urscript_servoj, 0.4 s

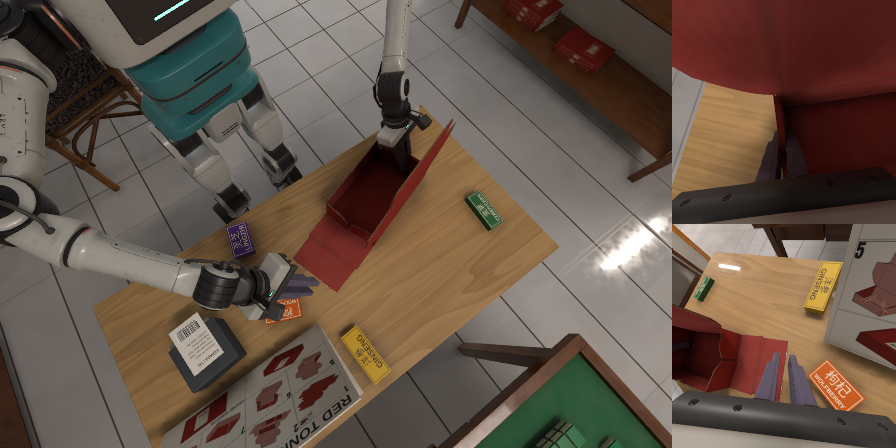R joints 86 36 -108 67 -64 43 14, 633 -166 865, 28 45 -85, 15 -89 -42, 16. L joints 89 42 -122 91 -114 49 72, 562 272 800, 35 5 -93, 15 -99 0, 9. Torso joints 387. Base. Camera 754 -191 1600, -24 23 -94, 70 71 -1
servoj([1.4927, 0.6263, -1.8811, 1.1652, -1.1164, 0.7548, 0.2368]) # right
rq_move(222) # right
servoj([1.5596, 0.7376, -2.1207, 1.5820, -1.9934, 0.8548, 1.2498]) # left
rq_move(238) # left
set_torso([0.387])
set_base([0.000, 0.000, 0.0000])

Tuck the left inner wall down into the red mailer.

servoj([1.4846, 0.6258, -1.8898, 1.1713, -1.1266, 0.7400, 0.2566]) # right
rq_move(254) # right
servoj([1.5260, 0.7660, -2.1088, 1.5508, -1.9471, 0.7845, 1.1978]) # left
rq_move(255) # left
set_base([0.000, 0.000, -0.0001])
